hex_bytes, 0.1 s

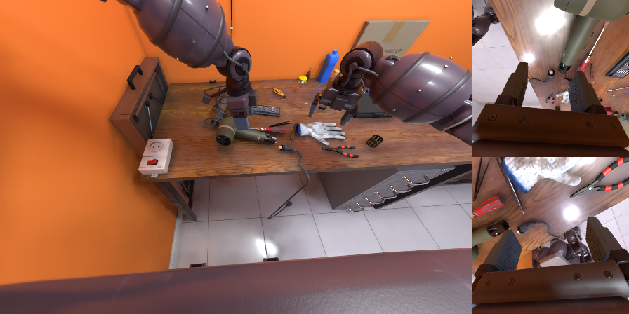R 313 358 421, 0 100 -1, 92 0 -40, 94. L 29 354 400, 20 98 -5, 21 0 98, 60. Camera 511, 0 82 57, 100 0 0

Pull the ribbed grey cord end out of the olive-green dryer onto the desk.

done
